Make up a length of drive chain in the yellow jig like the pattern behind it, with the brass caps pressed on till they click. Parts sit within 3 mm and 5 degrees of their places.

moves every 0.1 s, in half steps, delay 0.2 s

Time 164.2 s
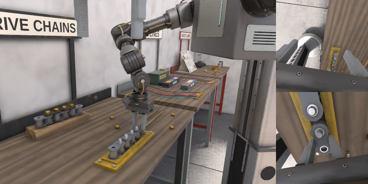C514 R504597460500600500412500547032e482500510 L488501338501600500417500555110e542417313

hold
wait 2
R502486504
R502474512500498500500
R502472534500494500500
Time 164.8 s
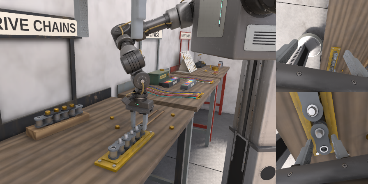C514 R504597460500600500412500547044e482500510 L488501338501600500417500555110e543417313

R501482558500488500500
R503494584500484500500
R505504600500480500500e511488596
R507510610500480500500
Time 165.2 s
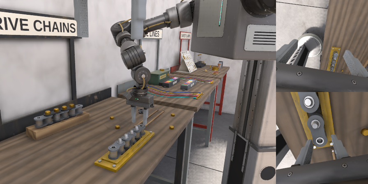C514 R504592468500600500409500542044e482496521 L488501338501600500417500555110e543417313

R507512610500478500500
R507514610500478500500
R507514610500478500500
R505514610500480500500e555488613
